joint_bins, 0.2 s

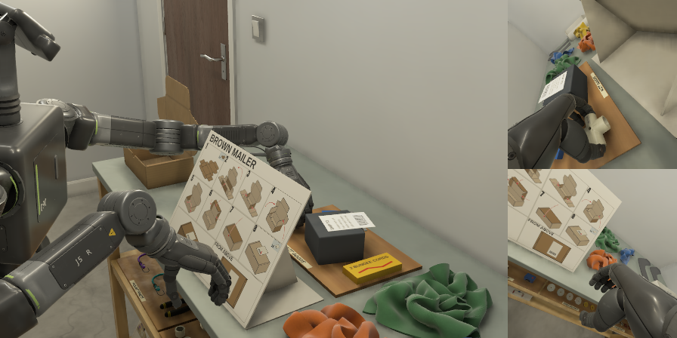R joints 69 75 -54 131 72 -71 34, 413 -253 956, 0 1 -100, 93 37 0, 50, tips 15 14 124, 21 79 125, 4 79 126, -13 80 122, -27 82 109. L joints 68 39 -54 68 89 -71 -45, 602 226 851, 0 0 -100, -46 89 0, 50, tips 15 -13 124, 20 -78 125, 4 -79 125, -12 -73 121, -28 -75 109. Torso joints 242. Base. Camera 518 -1128 1571, 0 92 -39, 100 0 -1

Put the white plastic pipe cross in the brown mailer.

128 128 128 128 128 128 128 133 128 128 128 128 128 128 128 128 128 128 128 128 128 128 128 133 138 132 135 134 118 129 94 128 128 128 128 128 128 128 128 128 128 128 128 128 128 128 128 128 128 128
